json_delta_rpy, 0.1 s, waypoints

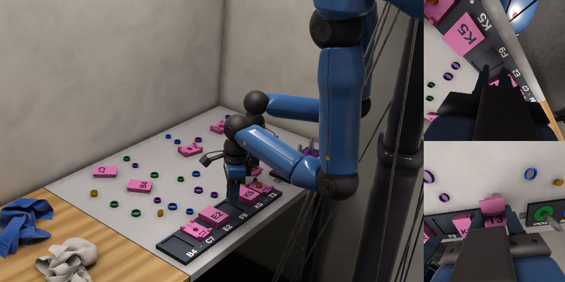R 306 -86 63, 0 0 -100, -31 -95 0, 47. L 305 108 67, -1 -1 -100, -42 91 0, 25. Base. Camera -34 1447 966, 26 -85 -46, -95 -32 5

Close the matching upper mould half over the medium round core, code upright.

{"right": {"position": {"x": -31.0, "y": 25.4, "z": -1.2}, "rotation": {"roll": 0.2, "pitch": 0.2, "yaw": 1.4}, "grip": 0.46}, "left": {"position": {"x": 12.0, "y": 43.5, "z": -0.2}, "rotation": {"roll": 0.3, "pitch": -0.1, "yaw": 0.0}}, "base": {"forward": 0.0, "left": 0.3, "turn_left": 0.1}}
